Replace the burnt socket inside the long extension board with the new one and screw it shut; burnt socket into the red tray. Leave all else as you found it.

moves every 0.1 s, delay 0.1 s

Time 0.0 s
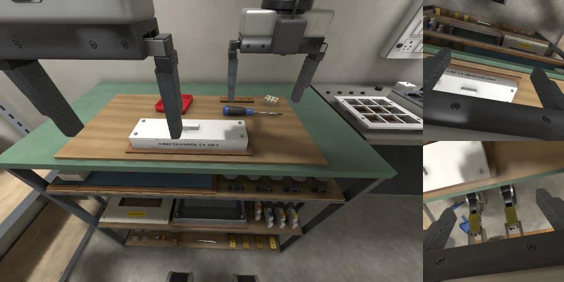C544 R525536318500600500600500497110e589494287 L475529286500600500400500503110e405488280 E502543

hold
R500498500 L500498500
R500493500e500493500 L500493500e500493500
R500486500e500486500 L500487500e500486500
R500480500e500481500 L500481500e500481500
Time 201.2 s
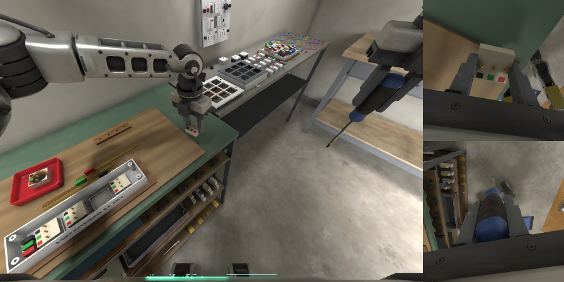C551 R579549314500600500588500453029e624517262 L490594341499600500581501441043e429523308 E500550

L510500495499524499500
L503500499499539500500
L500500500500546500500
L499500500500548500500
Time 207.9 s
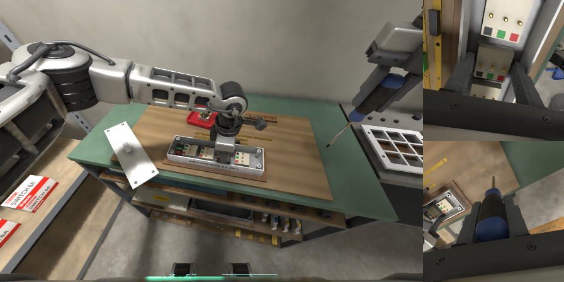C551 R579549314500600500588500453029e624517262 L511603322500600500481500402051e443529309 E500550

L503479513500496500488
L507489530500489500500
L510497542499485500487
L511500547500483500500
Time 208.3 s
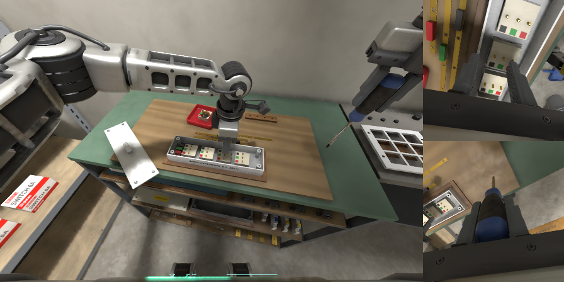C551 R579549314500600500588500453029e624517262 L513596331500600500492500400027e448528309 E500550

L510504545500483500492
L509511539501486500500
L507517527501491500500
L503518513501496500500
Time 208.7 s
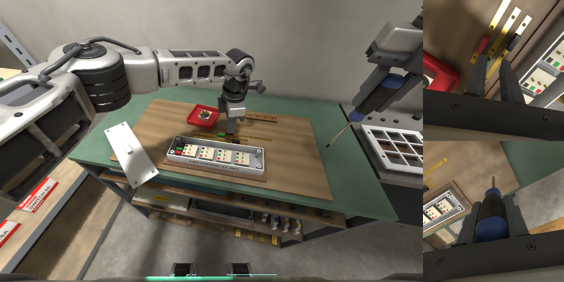C551 R579549314500600500588500453029e624517262 L518599348500600499515499401018e461533307 E500550

L501514504501487500500
L500507500501467500500
L500502500501452500500
L500500500500447500500
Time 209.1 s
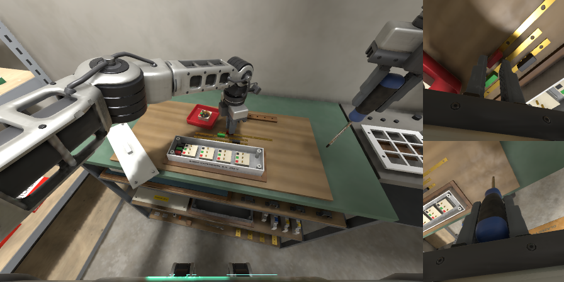C551 R579549314500600500588500453029e624517262 L518604350500600500547500411018e462535307 E500550

L500500500500447500500
L500500500500447500500
L500500500500447500500
L500500500500446500500
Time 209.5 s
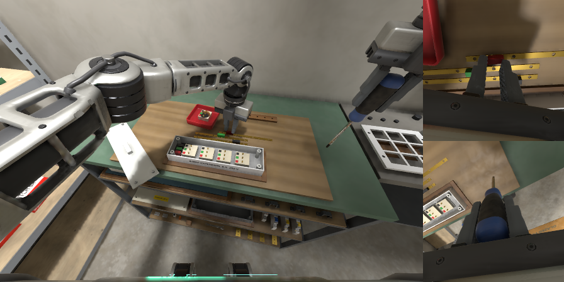C551 R579549314500600500588500453029e624517262 L518604350500600500596500471018e462535307 E500550

L500499500500446500500
L500499500500447500500
L500500500500447500500
L500501500500447500500
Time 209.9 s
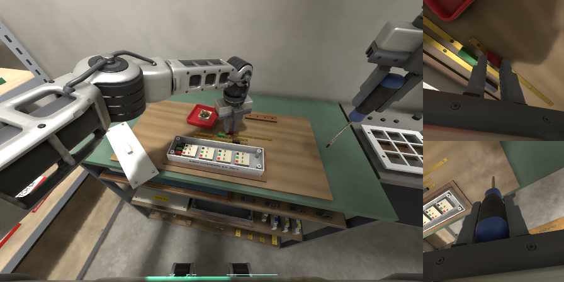C551 R579549314500600500588500453029e624517262 L518604350500600500588500548018e462535307 E500550

L500500500500447500500e503495501
L500500500500446501500
L500500500500458501500
L500500500500480500500
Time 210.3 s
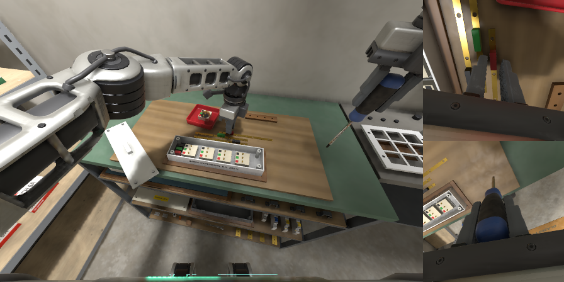C551 R579549314500600500588500453029e624517262 L518604350499600500529500596018e463533307 E500550

hold
hold
L500500500500500500500
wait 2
L500503500
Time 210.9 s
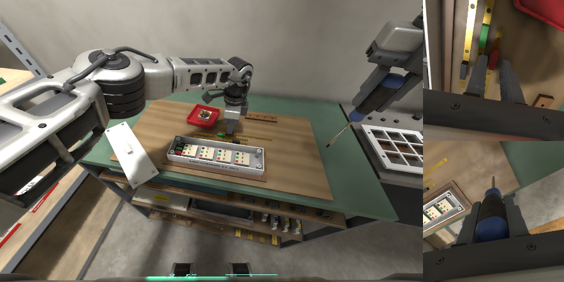C551 R579549314500600500588500453029e624517262 L518604350500600500519500598018e463533307 E500550

L500507500
L500509500
L500509500
hold
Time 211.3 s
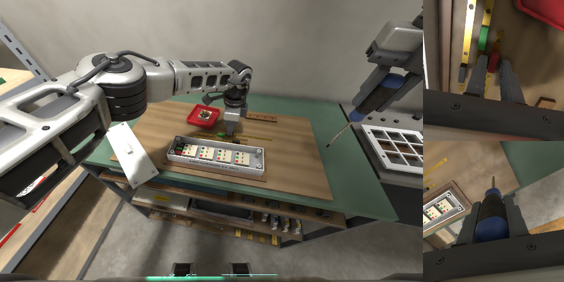C551 R579549314500600500588500453029e624517262 L518607350500600500519500598018e463535307 E500550

hold
L500500500
L500500500500500500482
hold
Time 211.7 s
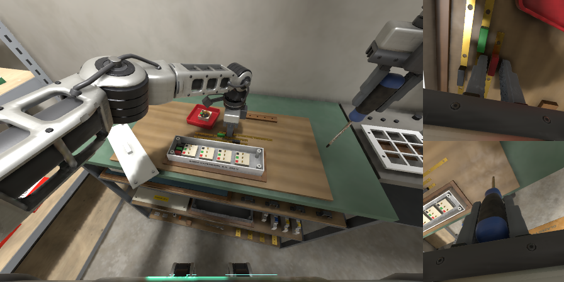C551 R579549314500600500588500453029e624517262 L518608350500600500519500598010e464535307 E500550

hold
hold
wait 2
L500492500
L499483499
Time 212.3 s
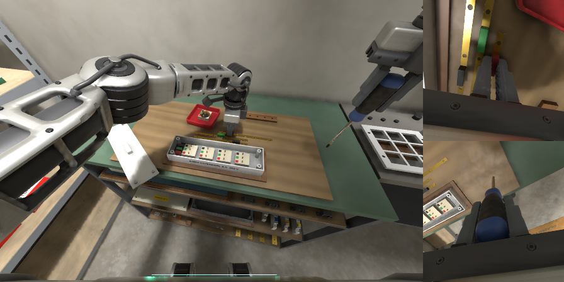C551 R579549314500600500588500453029e624517262 L518608350500600500519500598008e463534307 E500550

L494473494
L487468488
L476478478
L466492467
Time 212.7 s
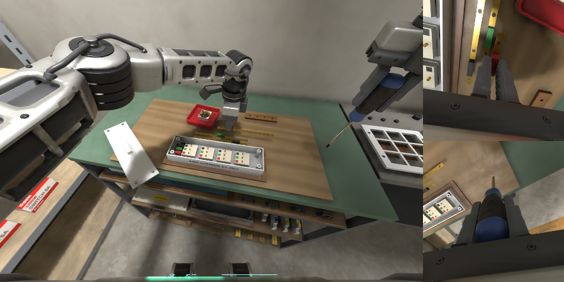C551 R579549314500600500588500453029e624517262 L514596347500600501519500598008e452525309 E500550

L461500462
L461501462
L462501463
L465502466
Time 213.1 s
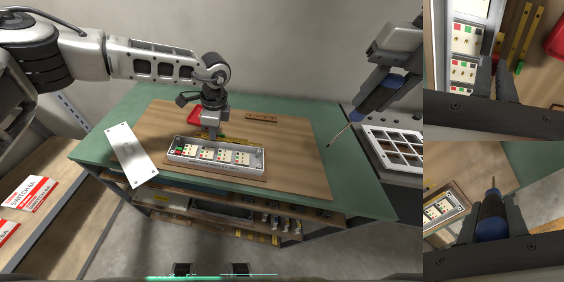C551 R579549314500600500588500453029e624517262 L498595331500600501519499598008e430520307 E500550

L476508477
L488512489
L496509496
L499503499500499500500
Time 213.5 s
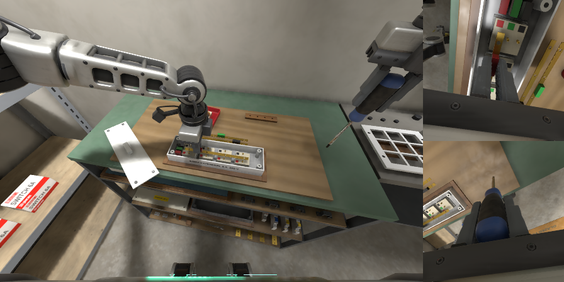C551 R579549314500600500588500453029e624517262 L489599322500600500519500598008e423521306 E500550

hold
hold
L499504500
L499507500500501500500
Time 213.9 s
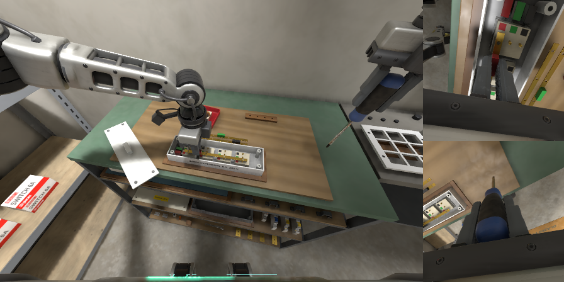C551 R579549314500600500588500453029e624517262 L489599322500600500519500598008e423521306 E500550

L499508501
L500507501
L500504500
hold
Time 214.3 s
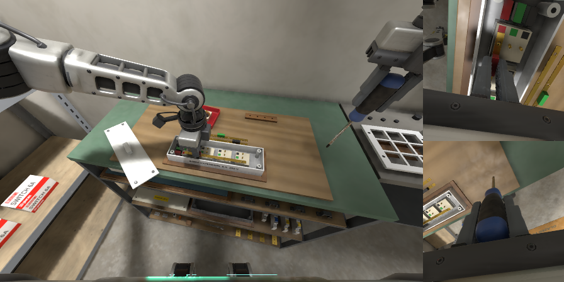C551 R579549314500600500588500453029e624517262 L489602322500600500519500598008e423523306 E500550

hold
hold
L500500500500500500511
hold
hold
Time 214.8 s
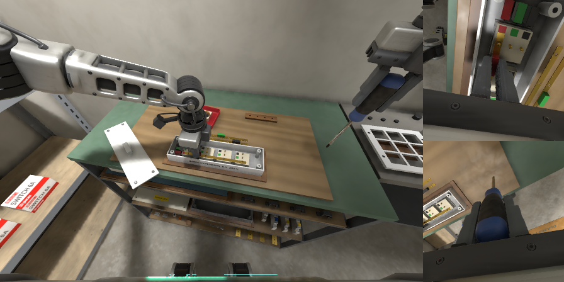C551 R579549314500600500588500453029e624517262 L489602322500600500519500598019e423523306 E500550

hold
L500496500
L500488500
L506485508
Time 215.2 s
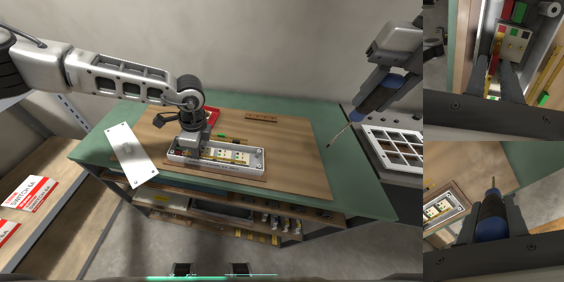C551 R579549314500600500588500453029e624517262 L489600322500600500519500598019e423522306 E500550

L518487521
L528492532
L533497539
L534503540
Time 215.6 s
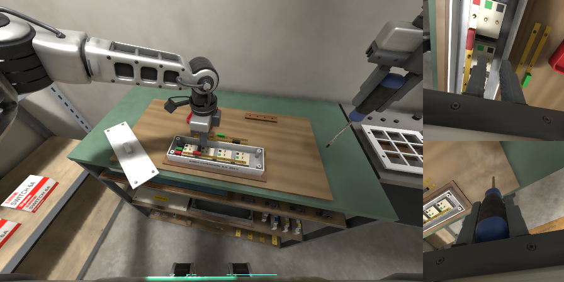C551 R579549314500600500588500453029e624517262 L499596335500600500519500598019e435523308 E500550

L533510538
L525515529
L512519515
L503516505
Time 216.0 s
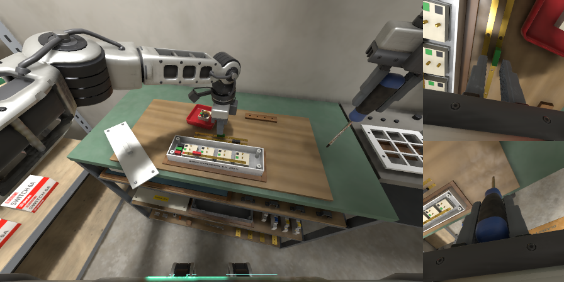C551 R579549314500600500588500453029e624517262 L509602347500600499519501598019e451530309 E500550

hold
hold
L500500500
hold
L500502500
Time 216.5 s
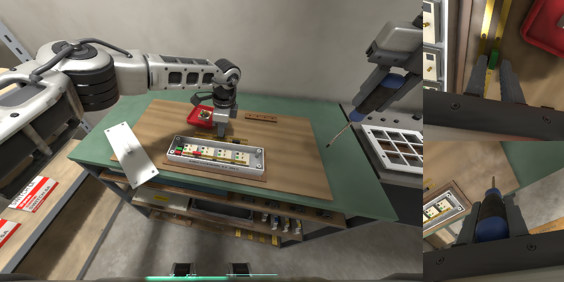C551 R579549314500600500588500453029e624517262 L510604347500600500519500598019e451531309 E500550

L500506500
L500509500
L500509500
L500507500
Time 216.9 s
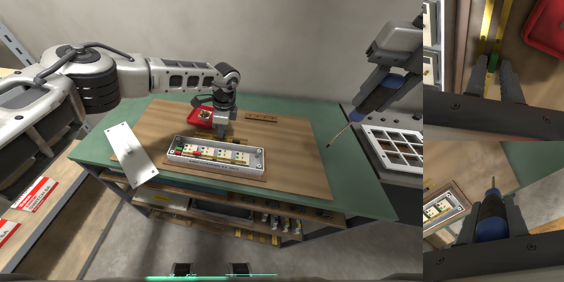C551 R579549314500600500588500453029e624517262 L510607347500600500519500598019e452532309 E500550

hold
hold
L500500499500500500481
hold
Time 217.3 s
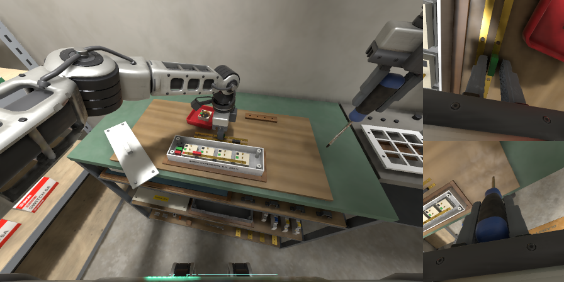C551 R579549314500600500588500453029e624517262 L510608347500600500519500598008e452533309 E500550

L500500500
hold
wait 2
L500493500
L500485499
